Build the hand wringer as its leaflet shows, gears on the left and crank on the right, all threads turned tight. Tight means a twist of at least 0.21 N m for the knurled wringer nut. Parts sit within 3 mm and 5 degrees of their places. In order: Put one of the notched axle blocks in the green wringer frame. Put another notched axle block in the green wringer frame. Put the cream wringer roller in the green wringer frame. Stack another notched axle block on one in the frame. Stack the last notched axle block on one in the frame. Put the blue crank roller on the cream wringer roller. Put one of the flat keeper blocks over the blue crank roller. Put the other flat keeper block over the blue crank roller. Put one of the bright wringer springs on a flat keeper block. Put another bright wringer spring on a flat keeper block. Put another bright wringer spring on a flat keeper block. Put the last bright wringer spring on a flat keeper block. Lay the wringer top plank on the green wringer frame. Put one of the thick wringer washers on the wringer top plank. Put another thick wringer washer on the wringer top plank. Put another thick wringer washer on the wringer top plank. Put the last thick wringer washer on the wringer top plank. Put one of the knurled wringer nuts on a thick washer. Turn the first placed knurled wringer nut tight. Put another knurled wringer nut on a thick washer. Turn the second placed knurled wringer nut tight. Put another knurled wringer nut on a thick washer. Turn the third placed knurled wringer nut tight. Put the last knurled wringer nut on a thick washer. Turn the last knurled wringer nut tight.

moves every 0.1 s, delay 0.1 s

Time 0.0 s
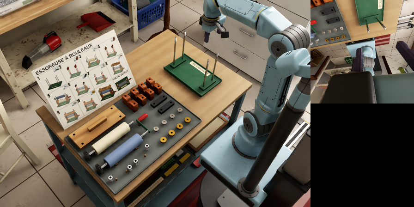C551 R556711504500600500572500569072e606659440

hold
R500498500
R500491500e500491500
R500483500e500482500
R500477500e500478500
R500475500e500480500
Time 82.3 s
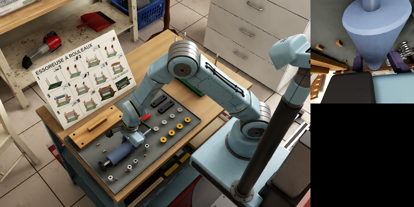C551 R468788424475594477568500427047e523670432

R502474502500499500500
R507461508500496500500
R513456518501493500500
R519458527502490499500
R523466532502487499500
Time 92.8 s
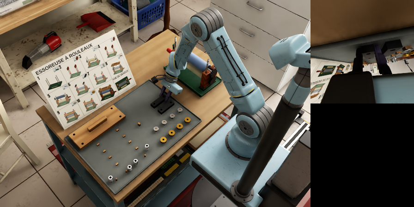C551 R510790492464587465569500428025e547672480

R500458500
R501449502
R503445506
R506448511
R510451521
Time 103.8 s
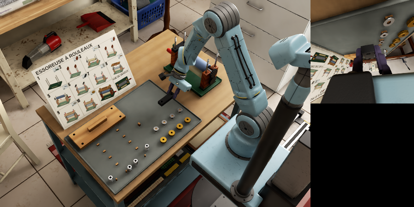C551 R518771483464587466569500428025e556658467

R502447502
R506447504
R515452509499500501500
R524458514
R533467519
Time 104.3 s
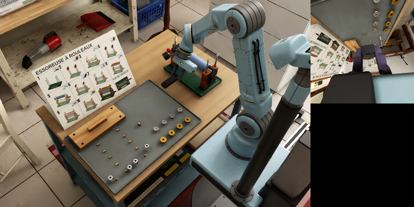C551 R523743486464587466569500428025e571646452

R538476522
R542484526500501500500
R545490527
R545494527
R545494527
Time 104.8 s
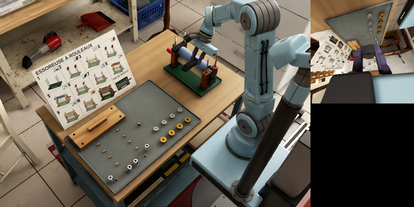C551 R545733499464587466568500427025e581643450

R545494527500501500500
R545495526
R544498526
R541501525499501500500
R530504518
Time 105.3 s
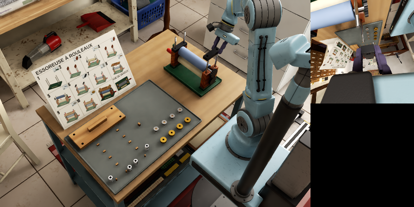C551 R570731513463587466568500426025e586645458

R518506511
R509506505
R504505502
hold
R500500500
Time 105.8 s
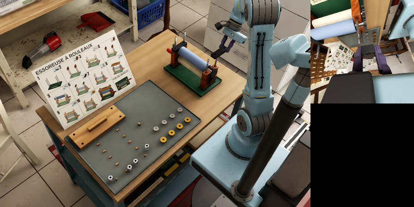C551 R577734517463587466567499426025e587647465

R500500500500500500500
hold
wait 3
R494502501
R488506503500500500500
R486508504500499499500
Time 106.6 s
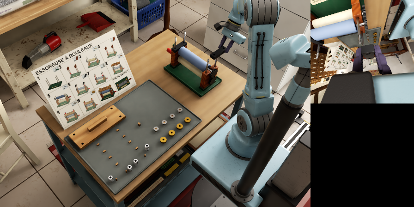C551 R575735517463587466567500426025e587647465

R488507503501499499500
R493506501
R497506500
R500506500
R501507500
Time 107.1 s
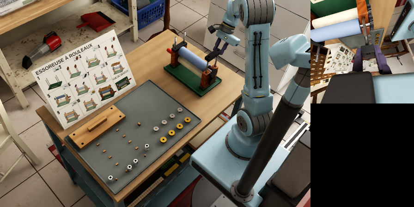C551 R571739519465588467568500427025e584649467

R501515499
R500524500
R500532500
R500534500
R500529500
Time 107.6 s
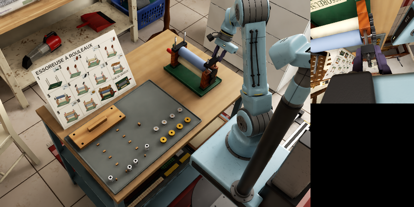C551 R571751518465588467568500427025e582652473

R500523500
R501513500
R501506500
hold
hold
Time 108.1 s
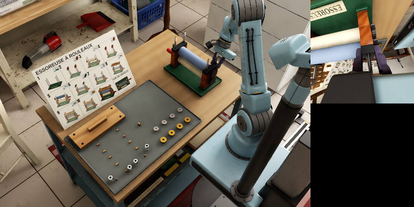C551 R571760519464587467568500427025e581656479

R500500500
hold
hold
R500501500500500499510
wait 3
R499499500
R498499501
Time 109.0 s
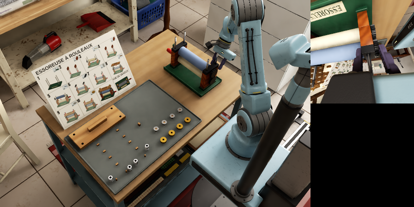C551 R571760519465587467568499427035e580657479

R498493502
R499482501
R500468500
R499456499
R496453495502498501500
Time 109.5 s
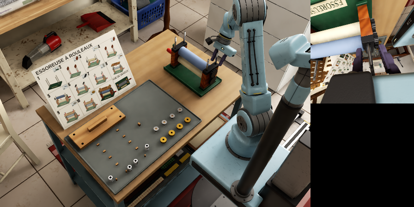C551 R570752519465588467568499427035e581654475

R491457488503495501500
R485467481504493501500
R479479474506490501500
R475493467508487501500
R472505463508485501500
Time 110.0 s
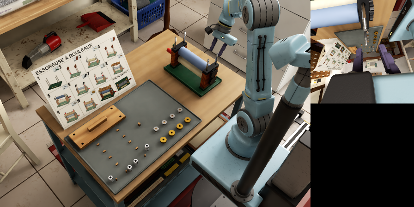C551 R564733511467589469575505434035e585644457

R471512463508485501491
R471514463508485500500
R470515461509484500500
R470516461508484500500
R471516462508484500500
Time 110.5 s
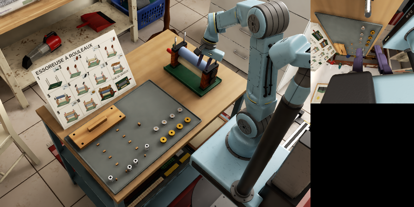C551 R548738491474594476591515460026e585641443

R471516463507484500500
R470515462507484500500
R470516462507484499500
R471516462507484499500
R471515462507484499500
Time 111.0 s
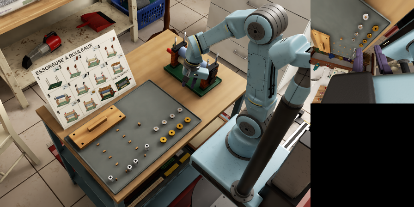C551 R532747470482597482598517492026e582640438

R470515461506484498500
R470516461506484498500
R470516463506483498500
R471515462505483498500
R471515462505484498500
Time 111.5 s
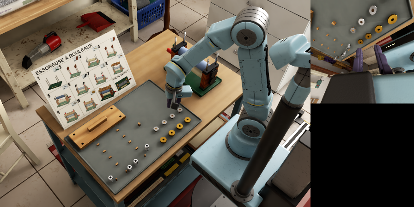C551 R515756449489599490596513525026e569643436

R471515462505484498500
R471517462504483498500
R471519464504484497500
R473522466504485497500
R477527469503487497500
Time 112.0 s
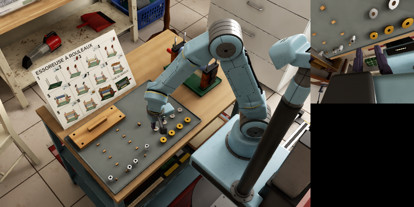C551 R499765428496600496584505554026e551649429

R483527477502490498500
R490522488502494499500
R496515496
R499509499
R500504500
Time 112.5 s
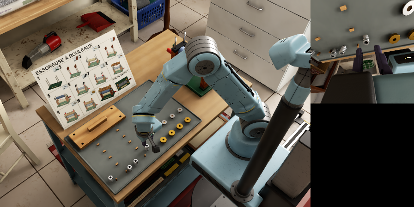C551 R491778418500600500574499567026e536658422

R500501500
hold
hold
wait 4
R499509500
R499518500
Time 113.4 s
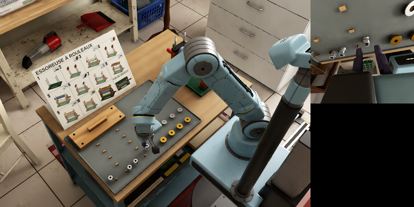C551 R491779418500600500574500567026e535659422

R499519501
R501514502
R502509502
R501505501
R500502500
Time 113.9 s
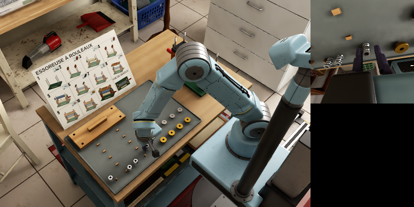C551 R491787419500600500574500567026e530664422

hold
hold
R500500500500500500473
hold
hold
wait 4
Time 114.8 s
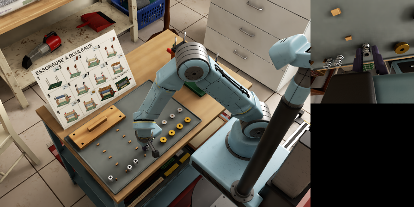C551 R491787419500600500574500567017e529664422

hold
hold
hold
R501490501
R502480505
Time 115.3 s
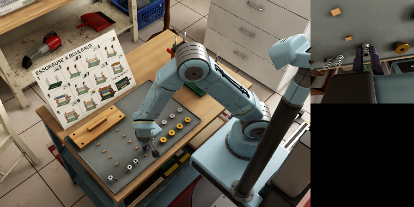C551 R491787419500600500574500567016e529664422

R504476517
R507476529
R510477539
R512478545
R512479547
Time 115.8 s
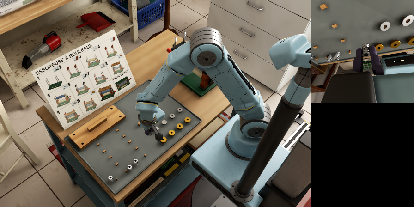C551 R495774433500600500574500567016e540656430

R511480547
R512480548
R512481548
R512480548
R512480547
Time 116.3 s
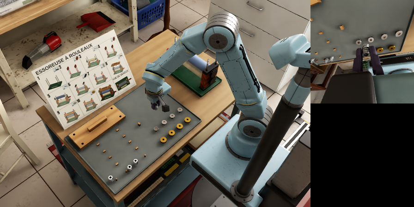C551 R502763459500600500574500567016e552651442

R512480547
R512481548500500500500
R511481548
R512480548
R512480547
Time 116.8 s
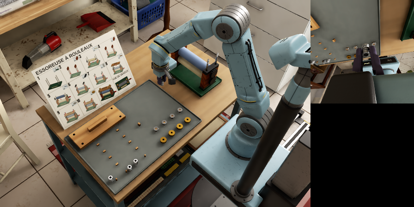C551 R508752485500600500574500567016e560649450

R512480548
R512481547
R512481547
R512481547
R511481547
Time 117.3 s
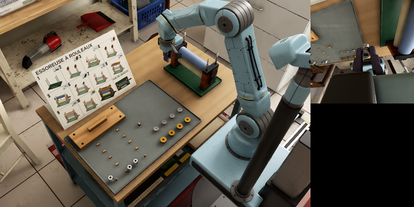C551 R515741511500600500574500567016e564650459

R512480549
R512482547
R512484546
R511488544
R508495533
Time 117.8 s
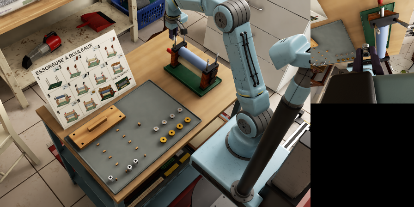C551 R522731537500600500574500567016e565656471

R506501523
R503504511
R500504504
hold
hold
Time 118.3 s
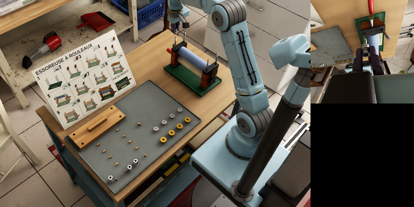C551 R524732545500600500575500567016e564660478

hold
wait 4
R503506496
R506511492
R504510495
R501507501
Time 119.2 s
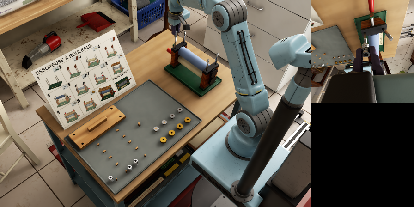C551 R525734543500600500574500567016e565659477

R500507502
R500507500
R500513499
R500521500
R500528500
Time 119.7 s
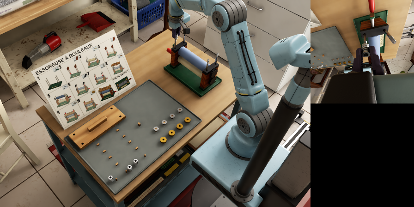C551 R525739544500600500574500567016e565660478

R500529500
R500524500
R500517500
R500510500
R500505500
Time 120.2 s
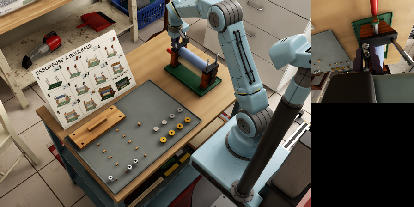C551 R525752544500600500574500567016e562664481

hold
hold
hold
R500500500500500500511
hold
hold
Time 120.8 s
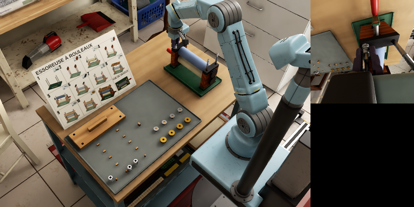C551 R525754544500600500574500567019e562664482

hold
R500500499
R499500498
R498492498
R499480499
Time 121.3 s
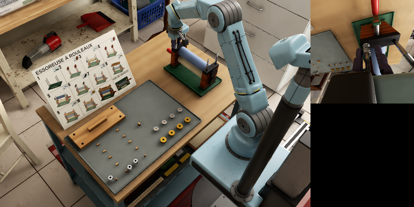C551 R525754543500600500574500567027e562664482

R499466498
R498457494
R495459485500501500500
R492467476500502500500
R489482466500504500500
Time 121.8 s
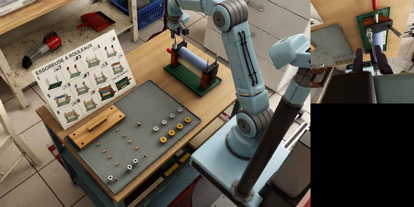C551 R523734538500600500575500566027e565658474

R486497457499505500500
R485508452499505500500
R484515451500505500500
R484518451500505500500
R485518452500505500500
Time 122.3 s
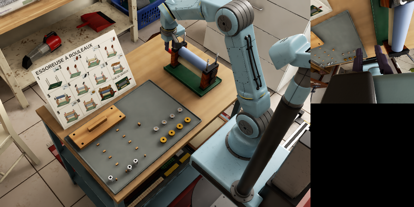C551 R515736514500600500581500559027e565651460

R485518453500505500500
R485518452499505500500
R484518451499505500500
R485518452500505500500
R485518451500505500500
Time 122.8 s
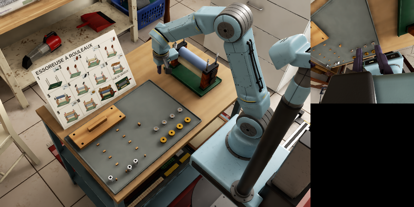C551 R507746488500600500586500551027e562648450

R484518451500505500500
R485518452500505500500
R484519451500505500500
R485518452500505500500
R485518451499505500500
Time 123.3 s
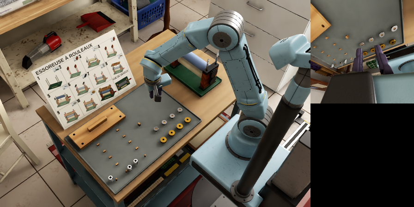C551 R498756461500600501591500542027e555649441

R485518453499505500500
R484518452500505500500
R484518451500505500500
R485518451500505500500
R485518453500505500500
